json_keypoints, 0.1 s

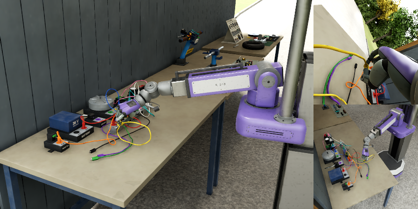R 682 207 122, 44 13 -89, 38 87 31, 0, tips 16 36 103, 20 61 105, 7 33 70, -8 29 64, -17 31 57. Base. Camera 87 1556 805, 27 -89 -37, -95 -30 1
{"arm": {"points": [629.4, 192.2, 228.8, 678.1, 198.6, 118.8, 685.8, 216.0, 125.0], "thumb": [15.8, 36.2, 103.5], "index": [20.0, 60.6, 104.9], "middle": [6.8, 32.6, 69.9], "ring": [-7.7, 29.1, 64.1], "little": [-17.2, 30.9, 56.6]}, "base": [0.0, 0.0, 0.000]}

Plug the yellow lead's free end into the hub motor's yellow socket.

{"arm": {"points": [668.9, 151.8, 250.0, 698.2, 156.7, 133.3, 711.0, 171.0, 138.8], "thumb": [17.8, 52.2, 91.5], "index": [21.0, 45.6, 95.8], "middle": [6.8, 32.6, 69.7], "ring": [-7.8, 29.3, 63.0], "little": [-16.7, 30.9, 57.1]}, "base": [0.0, -0.1, 0.000]}
